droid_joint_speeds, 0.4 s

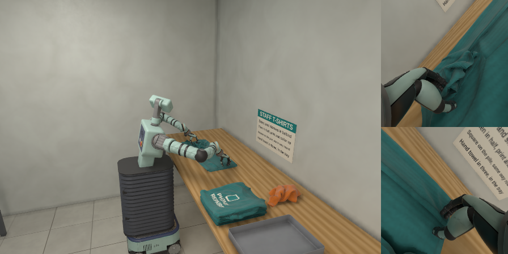R joints 72 67 -65 106 67 -74 87, 597 -229 24, 3 0 -100, 100 -1 3, 30, tips 12 18 104, 18 61 105, 3 61 105. L joints 60 84 -59 131 61 -75 97, 493 262 39, 7 0 -100, -100 0 -7, 33, tips 12 -17 104, 18 -62 106, 3 -62 105. Torso joints 166. Base. Camera -223 -1945 960, 28 91 -31, 95 -30 -1

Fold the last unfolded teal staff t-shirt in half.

[0.03, 0.21, 0.05, 0.33, 0.19, -0.17, 0.14, 0.56, 0.000, -0.007, 0.000, 0.000, 0.003, 0.000, 0.000, 0.005, 0.000, 0.09, 0.15, 0.05, 0.21, 0.32, -0.14, 0.06, 0.55, -0.001, 0.005, 0.000, 0.000, -0.005, 0.000, 0.000, -0.005, 0.000, 0.000, 0.000, 0.000, 0.000]
